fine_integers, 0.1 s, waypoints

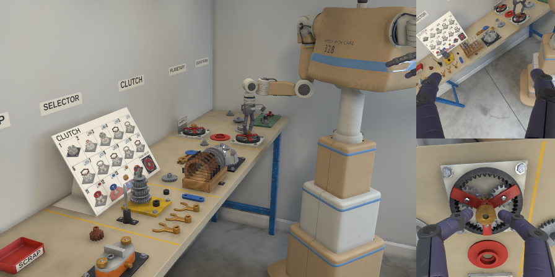R 243 -428 920, 0 0 -100, 83 56 0, 36, tips 0 -27 146, 0 26 147. L 248 386 1342, 36 -77 -53, -92 -21 -32, 126, tips 0 75 146, 0 -74 147. Base. Camera 1275 1130 1511, -43 -84 -32, -89 46 0
24254,-42752,92035,14737,27732,-43,3572,0,-2652,14573,0,2580,14658,24799,38619,134219,17974,-17084,12720,12610,0,7456,14601,0,-7409,14653,0,0,0

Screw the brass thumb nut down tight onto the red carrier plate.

24258,-42809,92087,4007,31145,-65,3591,0,-2598,14569,0,2576,14653,24756,38627,134219,17975,-17100,12721,12610,0,7458,14601,0,-7410,14652,-9,87,2
